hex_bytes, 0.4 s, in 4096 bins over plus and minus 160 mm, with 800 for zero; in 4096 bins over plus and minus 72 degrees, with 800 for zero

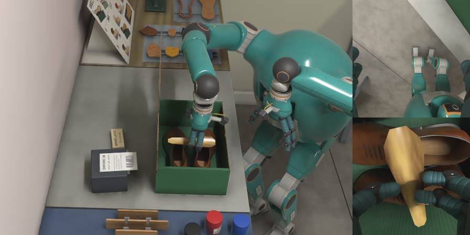R 117 1119 1144, -6 100 6, -13 5 -99, 19, tips 0 -21 130, 12 20 132, -12 11 129. L 340 1043 1117, 0 100 0, -68 0 73, 126, tips 0 75 145, 12 -74 147, -12 -74 147. Base. Camera 1231, 3 67 75, 100 -5 0

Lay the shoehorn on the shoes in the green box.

81680593A800800800F73800800800800800800800800800800800800800800800000800800800800800800800800800800800800
